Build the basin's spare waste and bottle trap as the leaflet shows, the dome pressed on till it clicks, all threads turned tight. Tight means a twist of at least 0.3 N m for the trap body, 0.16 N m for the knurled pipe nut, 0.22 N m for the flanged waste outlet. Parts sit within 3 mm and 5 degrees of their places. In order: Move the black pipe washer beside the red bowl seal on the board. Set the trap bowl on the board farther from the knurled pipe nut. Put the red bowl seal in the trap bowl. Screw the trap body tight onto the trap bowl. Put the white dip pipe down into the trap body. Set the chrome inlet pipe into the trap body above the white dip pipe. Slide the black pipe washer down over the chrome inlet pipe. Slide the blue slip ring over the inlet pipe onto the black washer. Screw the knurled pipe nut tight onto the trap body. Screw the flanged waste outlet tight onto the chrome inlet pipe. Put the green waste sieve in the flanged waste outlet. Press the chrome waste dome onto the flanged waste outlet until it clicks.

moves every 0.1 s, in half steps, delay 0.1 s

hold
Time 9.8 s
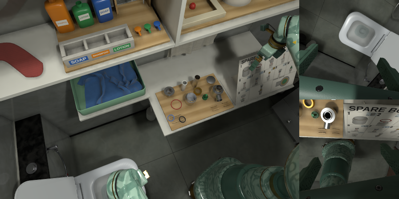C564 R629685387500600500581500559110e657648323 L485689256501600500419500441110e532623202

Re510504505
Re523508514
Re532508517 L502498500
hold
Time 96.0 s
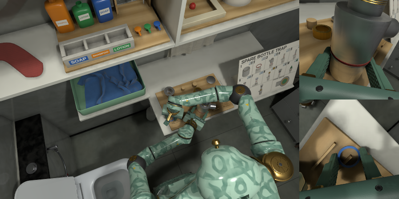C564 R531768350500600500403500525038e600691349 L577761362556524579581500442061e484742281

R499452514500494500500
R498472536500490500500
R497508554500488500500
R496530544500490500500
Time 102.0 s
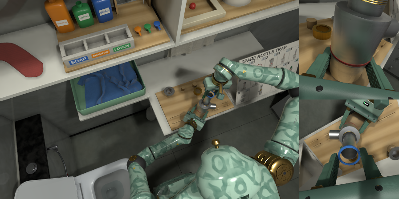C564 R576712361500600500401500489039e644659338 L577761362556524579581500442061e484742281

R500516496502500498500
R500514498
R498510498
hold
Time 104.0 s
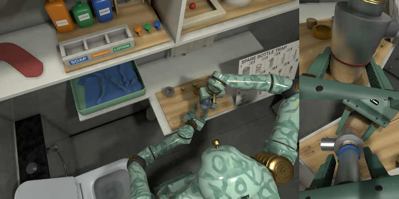C564 R576733361501600501401501489052e644668341 L577761362556524579581500442061e484742281

R500494498
R500470502
R501450510
R500464538
R498494566500498500510
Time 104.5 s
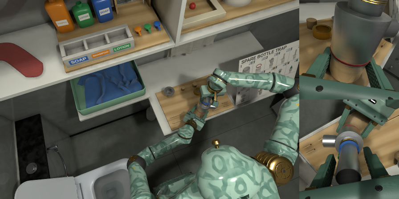C564 R576727362501600501401501489052e644665341 L577761362556524579581500442061e484742281

R497522572500494500500
R498538564500486500500
R499540554502476500500
R499534546502470500500
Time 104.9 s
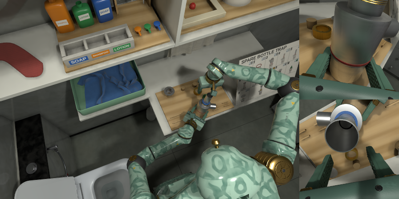C564 R575732377501600500402501482062e638668344 L577761362556524579581500442061e484742281

R500532542500466500500
R500532540500464500500
R498534536502464500500
R499536532502464500500
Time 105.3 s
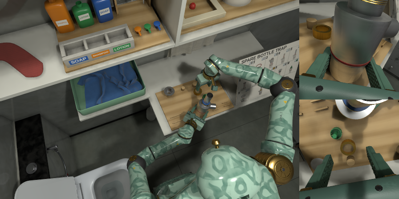C564 R575739386500600500409501458062e633671346 L577761362556524579581500442061e484742281

R499542528500464500500
R500544524500466500500
R498548516500466500500
R499550510502466500500
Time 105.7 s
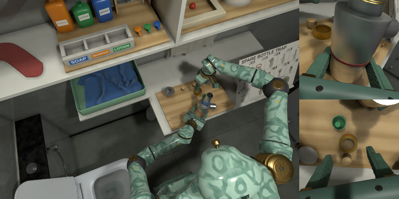C564 R575748392500600500423500436062e629677348 L577761362556524579581500442061e484742281

R500548504502466502500
R500544500500468502500
R500528498500480500500
hold
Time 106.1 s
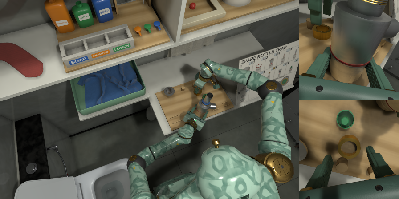C564 R575759393500600500441500419062e627682349 L577761362556524579581500442061e484742281

hold
hold
R502514500
R502528500
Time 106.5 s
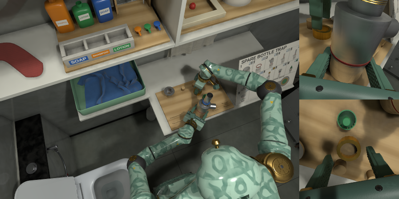C564 R575760393500600500442500419062e627682349 L577761362556524579581500442061e484742281

R502530498
R500524498
R500512498
hold
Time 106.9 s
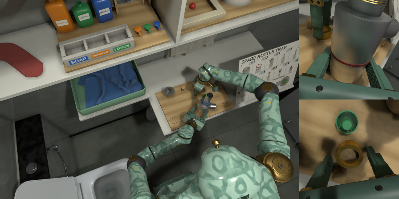C564 R575765393500600500441500419062e627685349 L577761362556524579581500442061e484742281

hold
R500498498500500500460
R500500498500500500460
R500500500500500500460
R500500500500500500490
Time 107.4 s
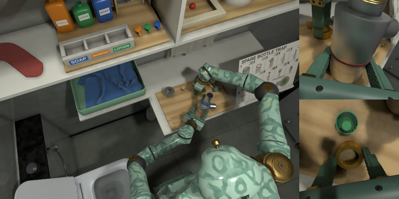C564 R575765393500600500441500419048e627685349 L577761362556524579581500442061e484742281

R500494500500498500490
R500468498500490500490
R500438498500482500500
R501418494500472500500
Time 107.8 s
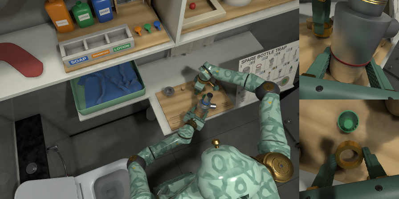C564 R575759393500600500447500415048e628682348 L577761362556524579581500442061e484742281

R501412490500464500500
R500410484500462500500
R500412478498462500500
R501414472498462500500
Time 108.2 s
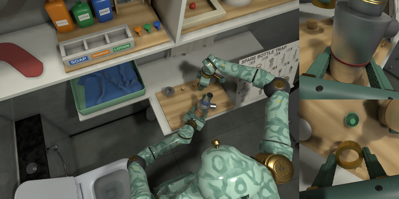C564 R575741390499600501472500404048e632671346 L577761362556524579581500442061e484742281

R501416468498462500500
R502418464500462498500
R502418462500460498500
R502418460498460500500e512450479
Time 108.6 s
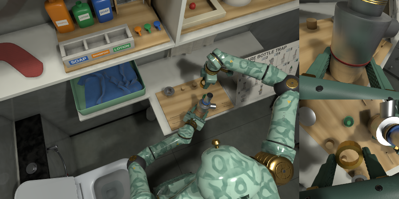C564 R576723383500600501501501400048e636661343 L577761362556524579581500442061e484742281

R502420458498462500500
R501432448498462500500
R502448436498462500500
R503476432500466500500
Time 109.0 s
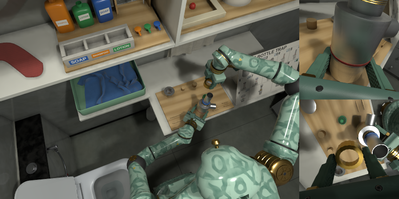C564 R576709372499600500529500404048e640653338 L577761362556524579581500442061e484742281

R502498438500466500500
R502506462498444498500
R499502486498420498500
R498500496498408500500
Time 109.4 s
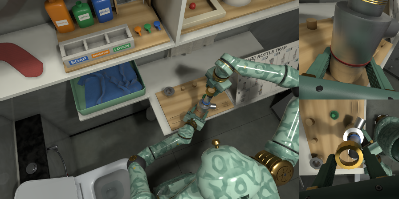C564 R576710364500600500565500424048e643653336 L577761362556524579581500442061e484742281

R500498498498408500500
R500498498500408500500
R500498500500414500500
R500498500500444500500
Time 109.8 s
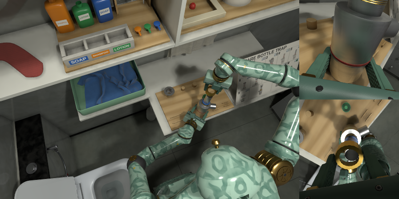C564 R576710364500600499598500481048e643652336 L577761362556524579581500442061e484742281

hold
hold
hold
R499504486
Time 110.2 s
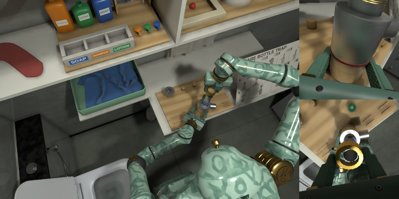C564 R576710364500600499599500489048e643652336 L577761362556524579581500442061e484742281

R499510474
R498512480
R499510492500498500500
R500510498
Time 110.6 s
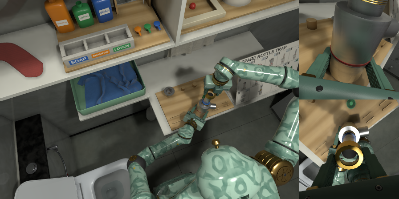C564 R576712361500600500599500490048e644653336 L577761362556524579581500442061e484742281

R500512498
R500520498
R500528498e498506504
R500520498
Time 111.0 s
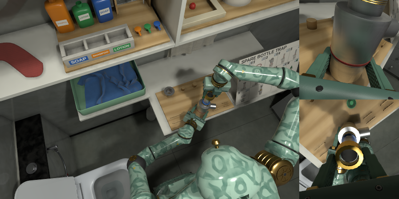C564 R576717361500600499600500490048e644655337 L577761362556524579581500442061e484742281

hold
hold
hold
R500520500
R500544500
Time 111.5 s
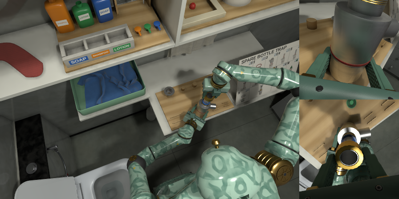C564 R576718361500600500600500490048e644655337 L577761362556524579581500442061e484742281

R500558498
R500558498
R500548498
R500536498
